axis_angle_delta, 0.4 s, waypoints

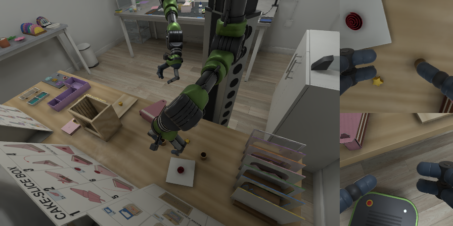R 258 -26 91, 69 12 -71, 27 -96 10, 46, tips 0 -32 130, 12 31 131, -12 31 130. L 421 348 77, 4 2 -100, 56 -83 1, 46, tips 0 33 129, 12 -31 130, -12 -31 131. Base. Camera 496 638 593, -23 -63 -74, -89 45 -10

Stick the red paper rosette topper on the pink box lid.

right position: 0.0 0.0 0.0; gripper: 4.6; thumb: 0.0 0.0 0.0; index: 0.0 0.0 0.0; middle: 0.0 0.0 0.0
left position: -1.1 7.3 -2.3; rotation: -0.21 0.32 0.93 5.7; gripper: 4.6; thumb: 0.0 0.0 0.0; index: 0.0 0.0 0.0; middle: 0.0 0.0 0.0
base: 0.0 0.0 0.0
